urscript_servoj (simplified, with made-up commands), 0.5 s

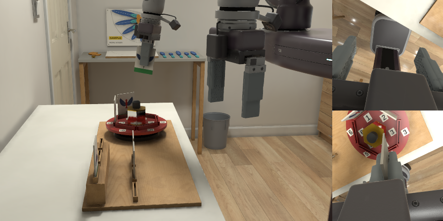R joints 59 26 36 82 14 33 -29, 312 -546 241, 15 0 -99, -65 -75 -10, 6. L joints -16 21 21 107 0 31 16, 404 89 273, 0 0 -100, 0 -100 0, 94. Torso joints 847. Base. Camera 771 620 444, -40 -87 -28, -91 42 1
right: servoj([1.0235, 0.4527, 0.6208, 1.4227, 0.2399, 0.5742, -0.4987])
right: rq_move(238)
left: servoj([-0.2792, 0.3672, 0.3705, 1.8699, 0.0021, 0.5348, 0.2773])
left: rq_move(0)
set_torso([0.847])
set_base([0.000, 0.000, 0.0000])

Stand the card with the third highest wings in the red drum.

right: servoj([1.0720, 0.7358, 0.7021, 1.2549, 0.3657, 0.3818, -0.5554])
right: rq_move(254)
left: servoj([-0.2774, 0.3654, 0.3713, 1.8724, 0.0016, 0.5330, 0.2760])
